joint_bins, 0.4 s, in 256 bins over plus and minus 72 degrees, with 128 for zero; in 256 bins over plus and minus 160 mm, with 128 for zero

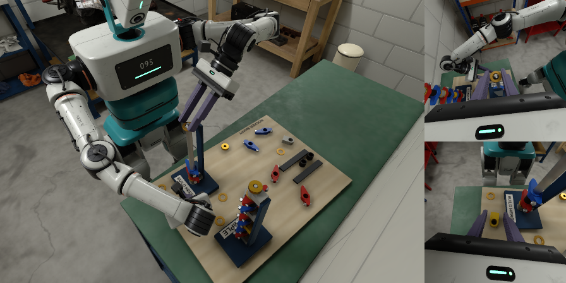R joints 79 10 -88 35 -71 115 -141, 460 -138 63, -66 12 -74, 18 98 0, 46. L joints 106 33 -80 98 -56 67 -25, 420 -39 341, -4 -67 -74, -100 5 0, 34. Torso joints 380. Base. Camera 832 -311 835, -49 43 -76, 66 76 1

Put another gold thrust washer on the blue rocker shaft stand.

128 128 128 128 128 128 128 92 124 130 124 133 125 122 127 48 128 128 128 128
